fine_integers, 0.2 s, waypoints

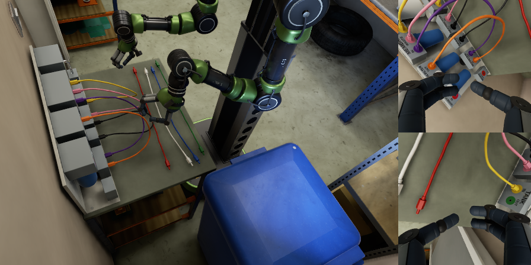R 432 -280 101, 37 13 -92, 80 46 38, 17, tips 0 -18 130, 12 17 131, -12 17 130. L 462 140 266, 71 -11 -70, -48 64 -59, 18, tips 0 18 130, 12 -17 131, -12 -17 130. Base. Camera 640 678 1084, -33 -42 -84, -89 43 14
43207,-28003,10084,14429,24598,4417,1743,0,-1771,12953,1151,1670,13082,-1152,1695,13030,46196,14029,26624,-9604,22126,-5465,1778,0,1804,12969,1151,-1682,13063,-1152,-1687,13037,0,0,0

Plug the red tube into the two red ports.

41131,-29183,9473,16392,23049,3380,1777,0,-1763,12958,1151,1647,13027,-1152,1712,13022,44399,19559,23162,-12219,21391,-4564,1800,0,1798,12993,1152,-1735,13048,-1151,-1745,13033,-3,45,2
